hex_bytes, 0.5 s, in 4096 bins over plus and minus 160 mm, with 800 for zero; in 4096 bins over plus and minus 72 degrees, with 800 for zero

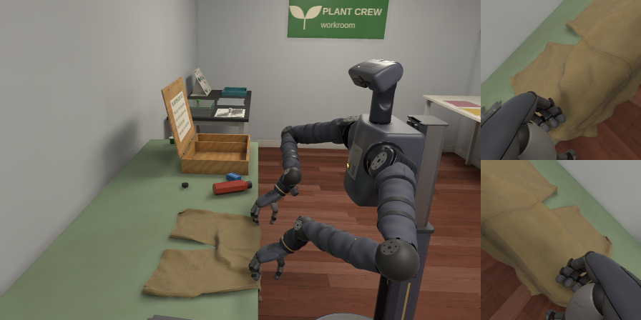R 112 759 1400, -3 100 -1, -99 -3 -14, 42, tips 15 18 124, 21 75 125, 4 76 125, -13 76 122, -28 78 109. L 99 760 1047, -3 100 1, 97 3 -24, 42, tips 15 -18 124, 21 -75 125, 4 -75 125, -13 -76 121, -27 -78 109. Base. Camera 1588, 1 33 94, 100 -2 0

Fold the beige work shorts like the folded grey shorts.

7DC81D71D80A7FE7F98B77FE7EF7FF80181A8008008177FC8008128017F98198057D57E272A7F88068078A17FD8107FF8007F38007FF7EC8008007E78017FF7DF7FE800800800
